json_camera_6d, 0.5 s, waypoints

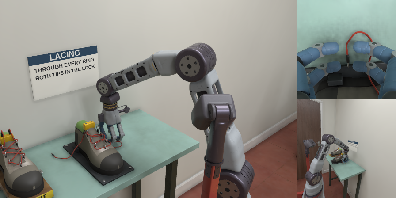R -158 173 1250, -2 91 42, 59 35 -73, 20, tips 18 -18 130, 18 18 131, -18 18 131, -18 -18 131. Base. Camera 697, 2 -91 -41
{"arm": {"position": [-0.158, 0.173, 1.250], "rotation": [0.807, -0.232, 0.542, 0.590, 0.348, -0.729], "gripper": 0.020, "thumb": [0.018, -0.018, 0.130], "index": [0.018, 0.018, 0.131], "middle": [-0.018, 0.018, 0.131], "ring": [-0.018, -0.018, 0.131]}, "base": [0.000, 0.000, 0.000]}

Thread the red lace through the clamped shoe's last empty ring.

{"arm": {"position": [-0.154, 0.193, 1.259], "rotation": [0.844, -0.243, 0.478, 0.536, 0.362, -0.762], "gripper": 0.020, "thumb": [0.018, -0.018, 0.130], "index": [0.018, 0.018, 0.131], "middle": [-0.018, 0.018, 0.131], "ring": [-0.018, -0.018, 0.131]}, "base": [0.000, 0.000, 0.000]}
